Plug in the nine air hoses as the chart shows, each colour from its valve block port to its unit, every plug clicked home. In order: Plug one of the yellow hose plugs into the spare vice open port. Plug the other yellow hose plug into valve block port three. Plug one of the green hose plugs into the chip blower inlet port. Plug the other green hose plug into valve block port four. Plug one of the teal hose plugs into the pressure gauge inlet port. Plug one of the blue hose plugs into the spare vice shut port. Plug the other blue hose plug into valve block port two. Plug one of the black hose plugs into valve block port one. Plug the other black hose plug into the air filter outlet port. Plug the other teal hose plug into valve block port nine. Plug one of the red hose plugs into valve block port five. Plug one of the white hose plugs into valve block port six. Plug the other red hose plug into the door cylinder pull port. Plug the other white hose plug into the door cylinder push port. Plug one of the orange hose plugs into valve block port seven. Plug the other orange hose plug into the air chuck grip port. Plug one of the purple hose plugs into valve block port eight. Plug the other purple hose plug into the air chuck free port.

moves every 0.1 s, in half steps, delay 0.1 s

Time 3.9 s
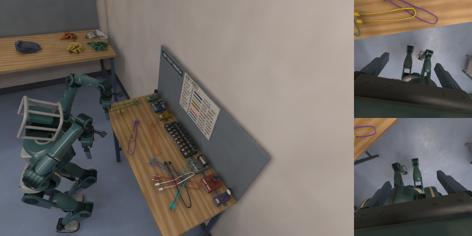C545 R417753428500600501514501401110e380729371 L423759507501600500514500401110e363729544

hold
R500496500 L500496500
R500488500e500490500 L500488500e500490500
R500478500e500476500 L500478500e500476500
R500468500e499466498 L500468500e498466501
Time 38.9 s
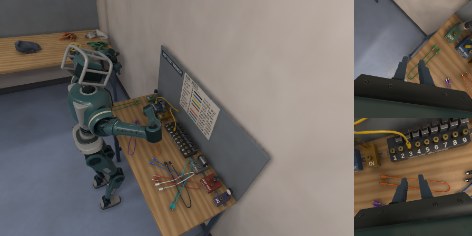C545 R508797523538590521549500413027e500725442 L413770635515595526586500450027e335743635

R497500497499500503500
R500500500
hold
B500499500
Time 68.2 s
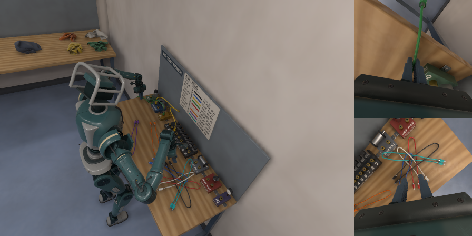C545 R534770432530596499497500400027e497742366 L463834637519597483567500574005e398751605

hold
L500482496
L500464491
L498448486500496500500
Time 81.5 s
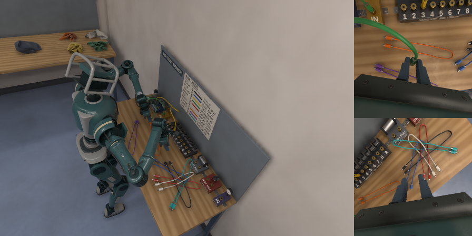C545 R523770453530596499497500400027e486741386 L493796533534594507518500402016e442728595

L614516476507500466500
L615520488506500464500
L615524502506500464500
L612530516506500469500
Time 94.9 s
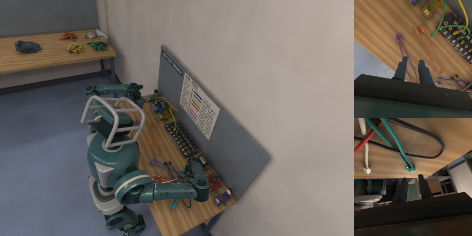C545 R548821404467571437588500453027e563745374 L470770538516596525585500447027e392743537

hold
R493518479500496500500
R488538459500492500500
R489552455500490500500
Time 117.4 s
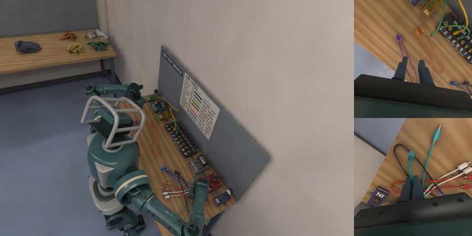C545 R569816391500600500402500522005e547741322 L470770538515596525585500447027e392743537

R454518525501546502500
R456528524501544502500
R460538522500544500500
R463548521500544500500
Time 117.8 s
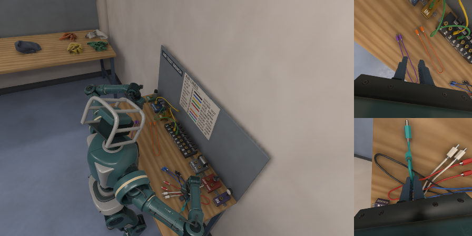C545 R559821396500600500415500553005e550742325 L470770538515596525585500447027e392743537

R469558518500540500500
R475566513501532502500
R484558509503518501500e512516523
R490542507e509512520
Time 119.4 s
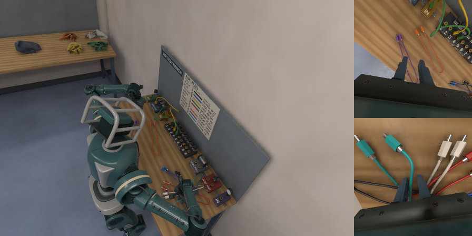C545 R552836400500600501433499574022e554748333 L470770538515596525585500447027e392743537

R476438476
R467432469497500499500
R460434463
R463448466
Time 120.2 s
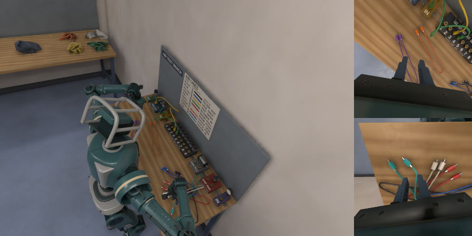C545 R540815389500600500433500574022e543743317 L470770538516596525585500447027e392743537

hold
hold
hold
hold
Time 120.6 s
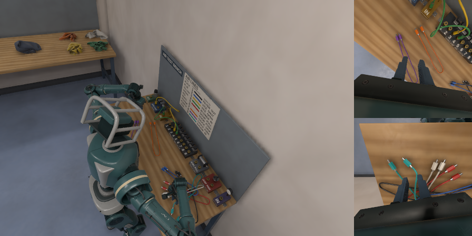C545 R540815389500600500433500574022e543743317 L470770538515596525585500447027e392743537

hold
hold
hold
hold
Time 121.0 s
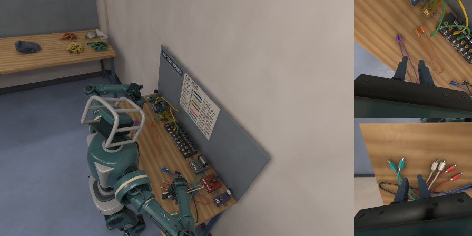C545 R540815389500600500433500574022e543743317 L470770538515596525585500447027e392743537

hold
hold
hold
hold
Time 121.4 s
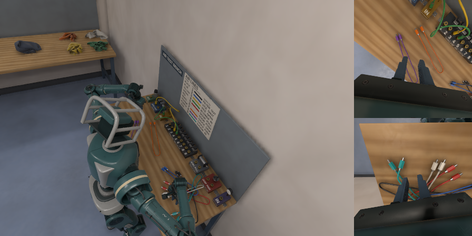C545 R540815389500600500433500574022e543743317 L470770538515596525585500447027e392743537

hold
hold
hold
R504494498503488501505
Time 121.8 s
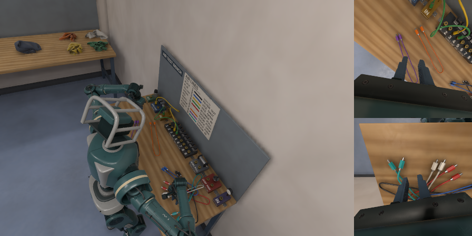C545 R540815389500600500433500574022e543743317 L470770538515596525585500447027e392743537

R508490499505474502500
R514486496505460502500
R515484495506452504500
R518484496508448503500
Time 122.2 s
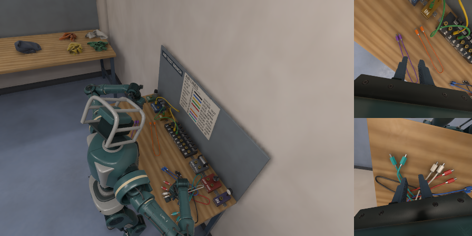C545 R542813389498600503418497557027e541743315 L470770538516596525585500447027e392743537

R518488496508446503500
R518490496508446503500
R518492496506446504500
R515494495506446504500
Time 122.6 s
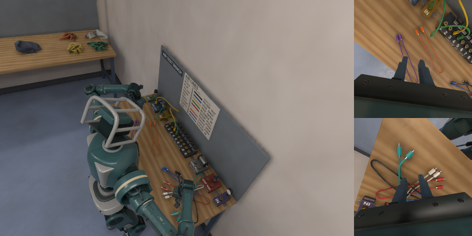C545 R546810388493599508403492521027e538743312 L470770538516596525585500447027e392743537

R515496495508446503500
R515496495509446505500
R515498495508448503500e503492503 Le502500499
R516502497508446503500
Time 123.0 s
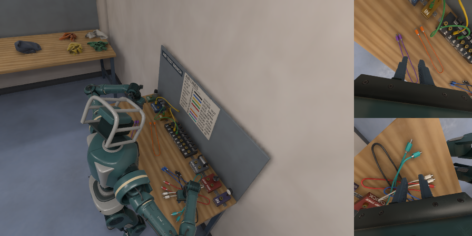C545 R549809387486599509403488480027e537744311 L470770538516596525585500447027e392743537

R516504497508446503500
R513506494506446504500
R513506494506448504500
R514508496508448503500
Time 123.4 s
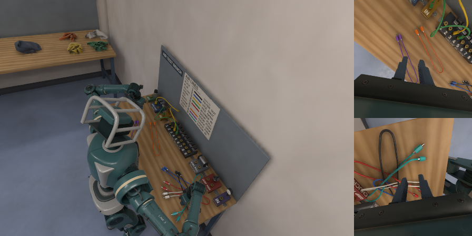C545 R552810386480598508419488443027e539743312 L470770538515596525585500447027e392743537

R511508495508446503500
R508510494506446504500
R511512495506448504500
R511514495509446505500
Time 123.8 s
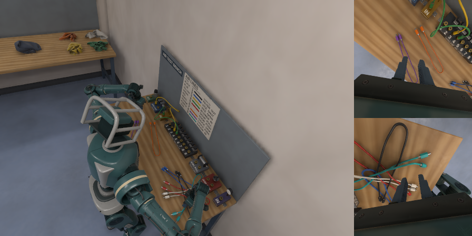C545 R555812385475597504448490415027e541743315 L470770538516596525585500447027e392743537

R507516495509446505500
R507516495508448503500e514498516
R506518493508446503500e511494515
R504518494508446503500
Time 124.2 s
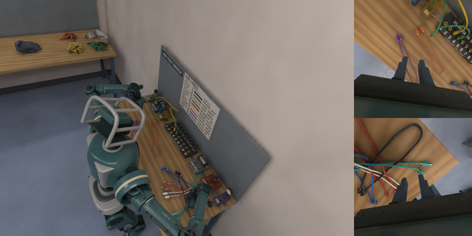C545 R557815384471596499486495401027e544743318 L470770538516596525585500447027e392743537

R502518495506450504500
R500520496505462502500
R499522494504474500500
R498512496503486501500
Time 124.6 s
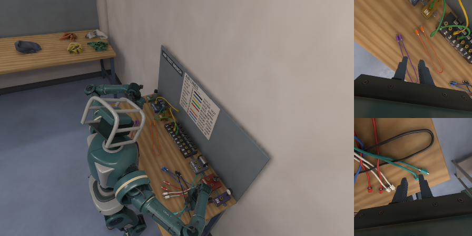C545 R557820383470595494519500402027e546743321 L470770538515596525585500447027e392743537

R500504500
hold
R500500500
R497502499
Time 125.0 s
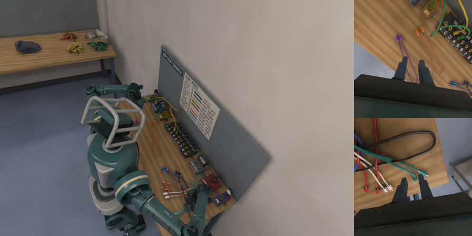C545 R557821382469595493523501403027e547743321 L470770538515596525585500447027e392743537

R481508496499502498500
R459514492499504498500
R448520490500504500500
R447528489500504500500
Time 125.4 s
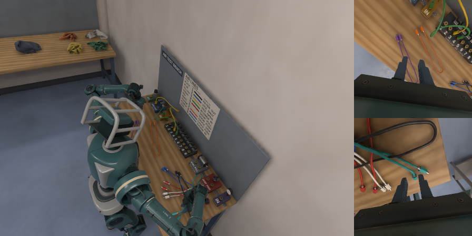C545 R551823381470595494521500402027e545744319 L470770538515596525585500447027e392743537

R454534490500504500500
R464536492500504500500
R481534497502504499500
R494532501
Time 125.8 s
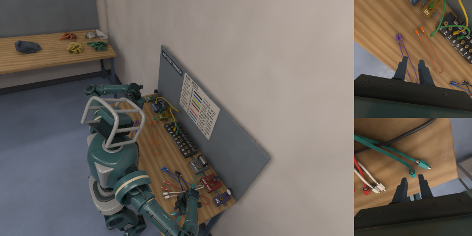C545 R542830379470595494518500402027e543747317 L470770538515596525585500447027e392743537

R500524500500500500500
R500518500
hold
hold
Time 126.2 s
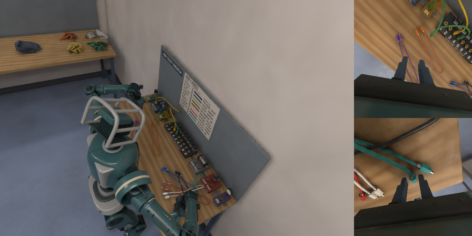C545 R542835380470595495518500402027e544748318 L470770538515596525585500447027e392743537

hold
R500500500500500500473
hold
hold
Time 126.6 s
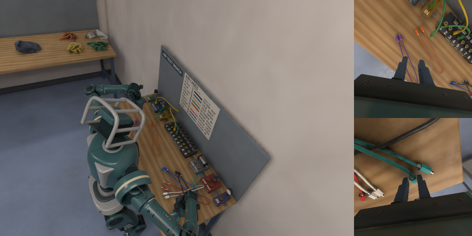C545 R542835380470595495518500402017e544748318 L470770538515596525585500447027e392743537

hold
hold
hold
hold
hold
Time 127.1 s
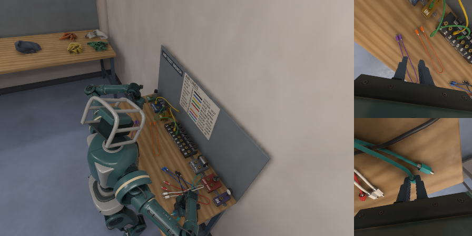C545 R542835380470595495518500402014e544748318 L470770538515596525585500447027e392743537

R500500500500500500510
R500500500500500500507
hold
hold
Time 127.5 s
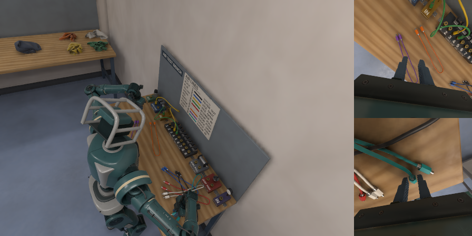C545 R542835380470595495518500402023e544748318 L470770538515596525585500447027e392743537

R500502500
R497508499e503494503
R497508499500500500479
hold
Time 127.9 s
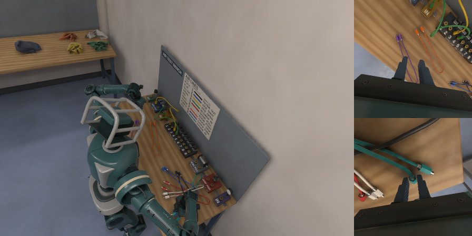C545 R542836379470595495518500402021e544748318 L470770538516596525585500447027e392743537

hold
hold
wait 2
R500482500
R502458499501500497500
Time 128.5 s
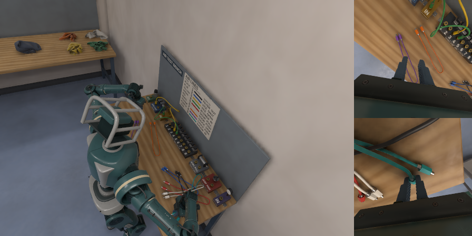C545 R542836379470595495518500402014e544747319 L470770538515596525585500447027e392743537

R508430499504498489500
R515410500508494479500
R525402502510490469500
R537404505511490467500
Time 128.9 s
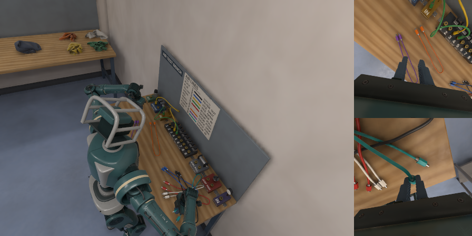C545 R543822379478598498520502402014e538745312 L470770538515596525585500447027e392743537

R555410511511490465500
R569420513512490464500
R584436517512488464500
R596454519512490464500
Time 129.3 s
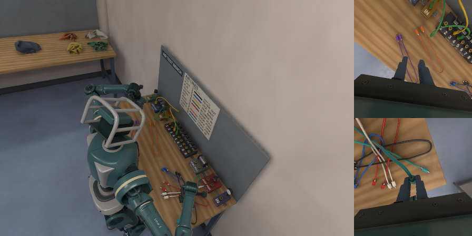C545 R554803381504600506528504404014e532744307 L470770538515596525585500447027e392743537

R605474524514490463500
R609492528515488460500
R604508533513488461500
R602516538514490463500
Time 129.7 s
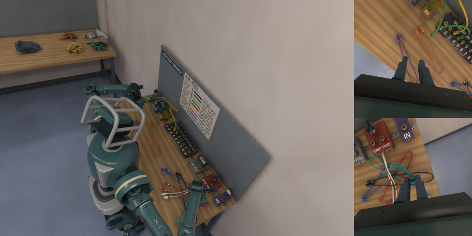C545 R576797386530594517537504407014e533743308 L470770538515596525585500447027e392743537

R599524541514490463500e526496524
R594530544514490463500e530496528
R588536546514490468500e536502537
R581540545511492475500e541506543
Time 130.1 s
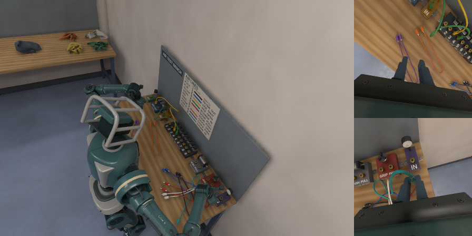C545 R598801395552581528545501411014e539743313 L470770538516596525585500447027e391742537

R567534538507496486500e539504544
R545528528
R522516514
hold
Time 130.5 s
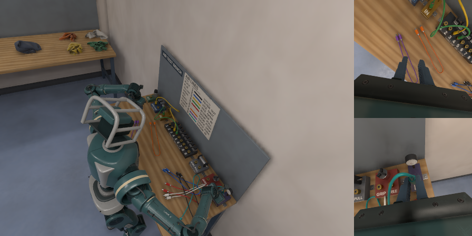C545 R613808402560573533548500412014e547744322 L470770538515596525585500447027e392743537

hold
hold
R507516501
R513530505
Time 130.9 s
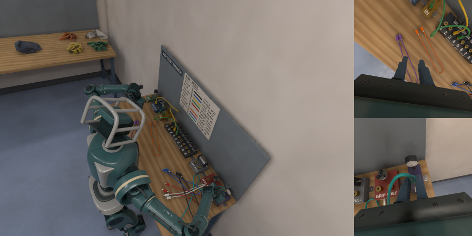C545 R614809403560572533548500412014e548744323 L470770538516596525585500447027e392743537

R513538505
R509540505
R503534503
R501524502
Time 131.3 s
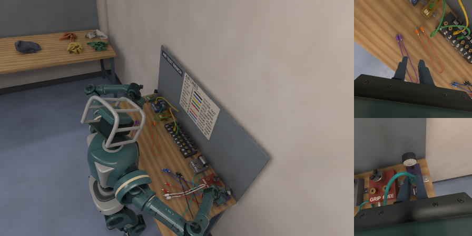C545 R616816404560573533548500412014e550746326 L470770538515596525585500447027e392743537

R500514500
R500504500
hold
hold
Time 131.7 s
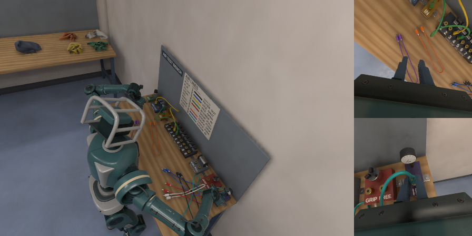C545 R616820404560572533548500412014e551748327 L470770538515596525585500447027e392743537

R501504502
R501510502
R501512502
R500512500
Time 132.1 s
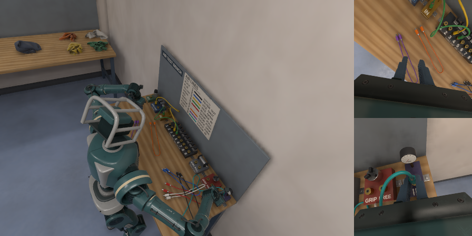C545 R616821404560572533548500412014e551748327 L470770538515596525585500447027e392743537

R500512500
R500512500
hold
hold
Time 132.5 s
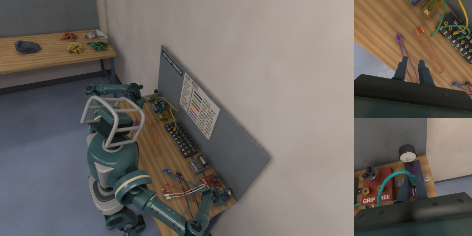C545 R617822404561572534548500412014e551749328 L470770538516596525585500447027e392743537

R500500500
R500492500
R503490501
R503494501
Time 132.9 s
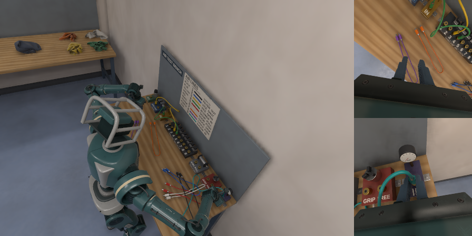C545 R617822404560572533548500412014e551749328 L470770538515596525585500447027e392743537

R503502501
R501508502
R501512502
R500512500
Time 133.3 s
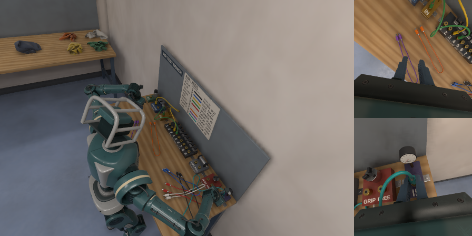C545 R617822404560573533548500412014e551749328 L470770538515596525585500447027e392743537

R499510498
hold
hold
R498516501
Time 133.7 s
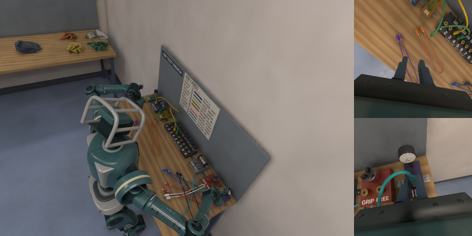C545 R617823404561572533548500412014e551749328 L470770538516596525585500447027e392743537

R500524500
R501530502
R501534502
R501534502
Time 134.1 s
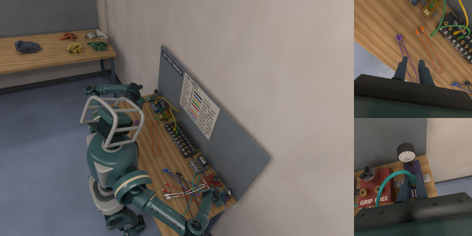C545 R617825404562571534548500412014e552750329 L469770538516596525585500447027e392743537

R501524502
R500512500
R500500500e503486503
R500494500e503484503
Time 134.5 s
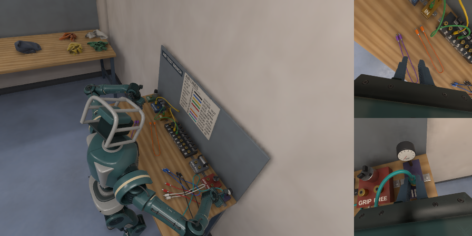C545 R617825404561572533548500412014e552751329 L470770538516596525585500447027e392743537

R498492501e500492500
R498500501
R498506501
R498504501
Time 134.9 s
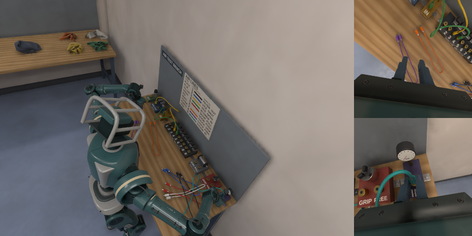C545 R617825404561572533548500412014e552749330 L470770538516596525585500447027e392743537

R498500501
R497498499
hold
hold
R498498501500498500513
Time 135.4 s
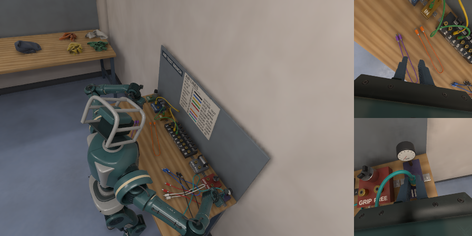C545 R617825404561572533548500412014e552749329 L470770538515596525585500447027e392743537

hold
hold
hold
R493492494
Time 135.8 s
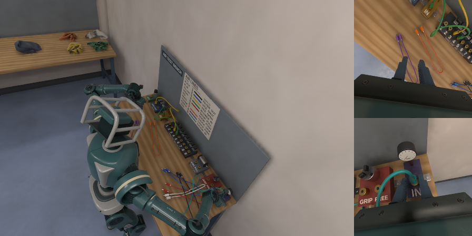C545 R617825404560572534549500413027e552749329 L470770538516596525585500447027e392743537

R478472486
R461450476
R443432466498502501500
R433428458495502509500
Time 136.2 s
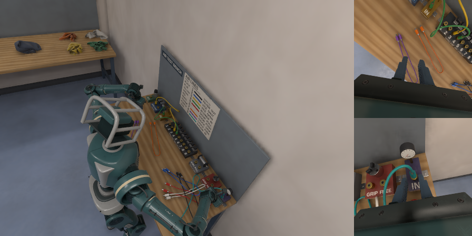C545 R611817401560572534549500413027e548747324 L470770538515596525585500447027e392743537

R427430454489500520500
R422436453484500527500
R416440454480500533500
R421448456481500532500
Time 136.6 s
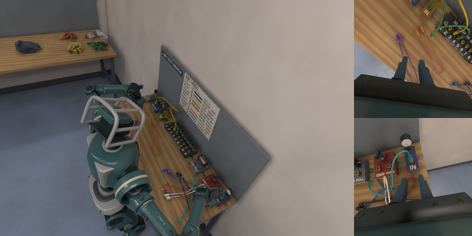C545 R594803391548583527548500412027e537744311 L470770538515596525585500447027e392743537

R438462464484498529500
R462478478489498520500
R483492490
hold
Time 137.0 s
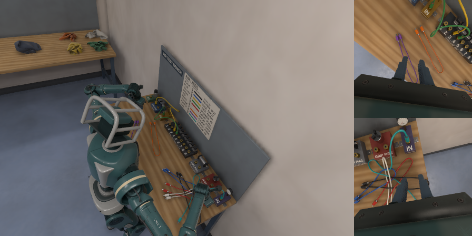C545 R583795385533593519549501413027e532743307 L470770538515596525585500447027e392743537

R500500500
hold
hold
hold
hold
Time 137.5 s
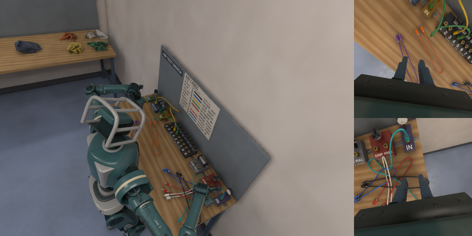C545 R582795385532593519549501413027e532743307 L470770538515596525585500447027e392743537

R503500501
hold
hold
hold
R489492514500508509500
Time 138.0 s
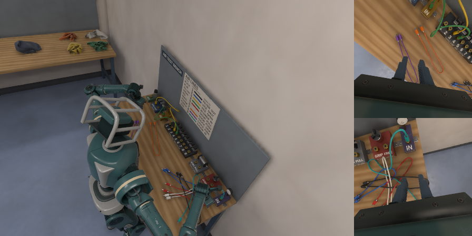C545 R583795385532593519549501413027e533743307 L470770538515596525585500447027e392743537

R477484532500518520500
R465480550501526532500
R458482563502530539500e554464557
R454492569501532541500e554466563
